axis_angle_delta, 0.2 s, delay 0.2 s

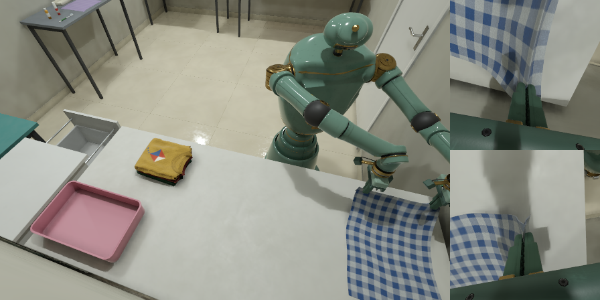R 574 33 108, 7 -4 -100, -91 42 -8, 2. L 673 251 110, 11 3 -99, -90 42 -8, 2. Base. Camera 968 -567 964, -62 5 -78, 12 99 -3

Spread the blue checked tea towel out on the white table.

right position: -0.5 -1.0 6.3; rotation: -0.39 -0.89 0.26 6.0; gripper: 0.0
left position: -0.9 -0.8 6.4; rotation: -0.53 -0.82 0.21 5.6; gripper: 0.0
base: 0.0 0.0 0.0
